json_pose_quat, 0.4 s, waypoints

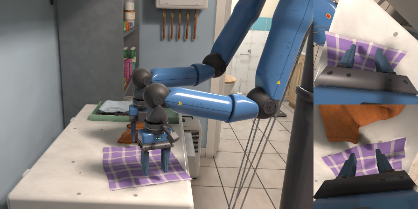R 520 52 42, 0 0 -100, -99 -13 0, 51. L 461 294 46, 0 1 -100, 92 39 0, 52. Base. Camera 435 1150 502, 3 -96 -29, -100 -4 2
{"right": {"position": [0.520, 0.052, 0.042], "rotation": [0.001, 0.751, -0.661, 0.001], "gripper": 0.051}, "left": {"position": [0.461, 0.294, 0.046], "rotation": [0.003, -0.551, -0.835, -0.004], "gripper": 0.052}, "base": [0.000, 0.000, 0.000]}

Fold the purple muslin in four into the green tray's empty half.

{"right": {"position": [0.528, 0.054, 0.020], "rotation": [0.001, 0.760, -0.649, 0.001]}, "left": {"position": [0.467, 0.292, 0.021], "rotation": [0.002, -0.595, -0.804, -0.004]}}
